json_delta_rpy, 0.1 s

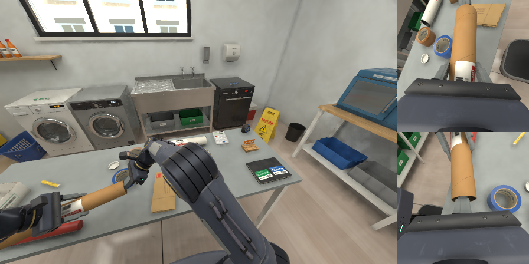R 442 202 147, -19 70 -69, 96 26 0, 0. L 405 342 147, 46 -55 -70, -88 -24 -40, 59. Base. Camera 57 -21 673, 78 -21 -60, -26 -97 0

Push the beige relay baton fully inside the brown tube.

{"right": {"position": {"x": 2.4, "y": -10.0, "z": 3.0}}, "left": {"position": {"x": 1.2, "y": 0.7, "z": 0.0}, "rotation": {"roll": -0.2, "pitch": 0.1, "yaw": 0.5}, "grip": 0.44}}
